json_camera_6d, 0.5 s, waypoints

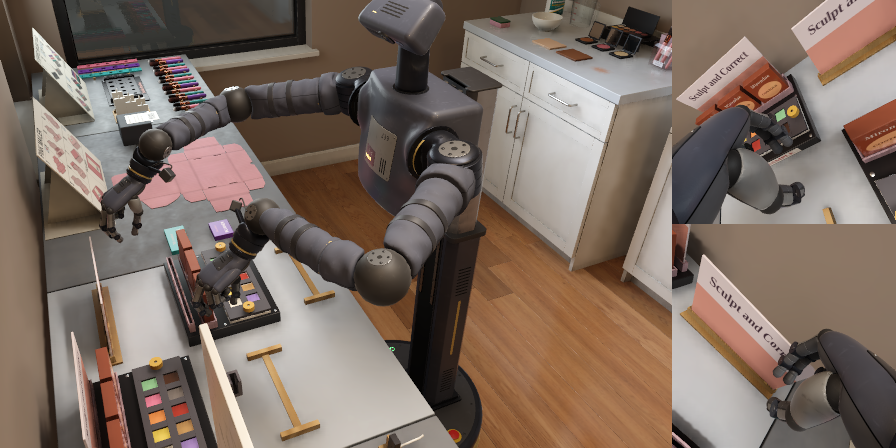R -492 21 1431, -4 83 55, -80 31 -52, 22, tips 15 28 125, 23 66 125, 6 65 125, -10 40 66, -21 39 60. L -243 167 1278, -1 83 56, 87 -27 41, 43, tips 15 -18 125, 24 -76 125, 7 -75 125, -10 -40 66, -22 -39 60. Base. Camera 1019, 1 -83 -56
{"right": {"position": [-0.492, 0.021, 1.431], "rotation": [0.599, 0.458, -0.657, -0.800, 0.306, -0.516], "gripper": 0.022, "thumb": [0.015, 0.028, 0.125], "index": [0.023, 0.066, 0.125], "middle": [0.006, 0.065, 0.125], "ring": [-0.010, 0.040, 0.066], "little": [-0.021, 0.039, 0.060]}, "left": {"position": [-0.243, 0.167, 1.278], "rotation": [-0.497, -0.492, 0.715, 0.868, -0.273, 0.415], "gripper": 0.043, "thumb": [0.015, -0.018, 0.125], "index": [0.024, -0.076, 0.125], "middle": [0.007, -0.075, 0.125], "ring": [-0.010, -0.040, 0.066], "little": [-0.022, -0.039, 0.060]}, "base": [0.000, 0.000, 0.000]}

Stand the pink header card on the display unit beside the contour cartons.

{"right": {"position": [-0.532, 0.077, 1.344], "rotation": [0.406, 0.518, -0.753, -0.913, 0.184, -0.365], "gripper": 0.022, "thumb": [0.015, 0.028, 0.125], "index": [0.023, 0.065, 0.125], "middle": [0.006, 0.064, 0.125], "ring": [-0.010, 0.040, 0.066], "little": [-0.020, 0.039, 0.060]}, "left": {"position": [-0.176, 0.262, 1.180], "rotation": [-0.542, -0.479, 0.691, 0.840, -0.298, 0.453], "gripper": 0.043, "thumb": [0.015, -0.018, 0.124], "index": [0.024, -0.075, 0.125], "middle": [0.006, -0.075, 0.125], "ring": [-0.010, -0.040, 0.066], "little": [-0.021, -0.039, 0.060]}, "base": [0.000, 0.000, 0.000]}
